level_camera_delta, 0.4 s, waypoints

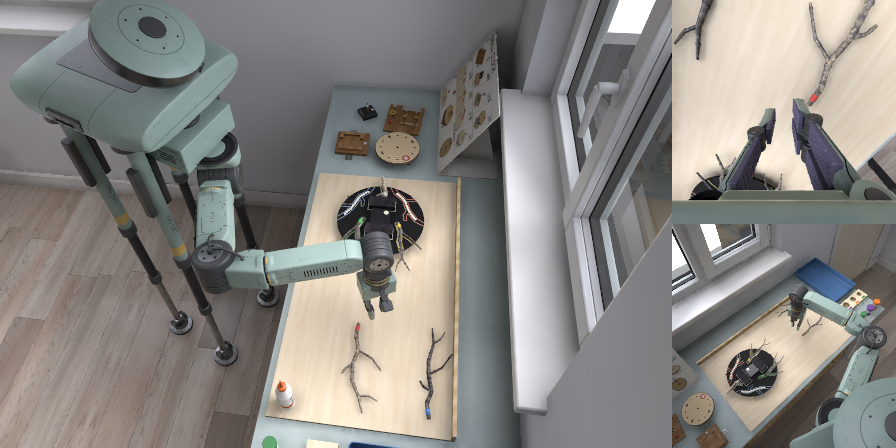R 42 1248 696, 0 100 0, -96 0 -29, 21. Base. Camera 1338, -4 79 61, 100 5 0

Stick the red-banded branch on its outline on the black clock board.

R451523360499490500501 B500500500
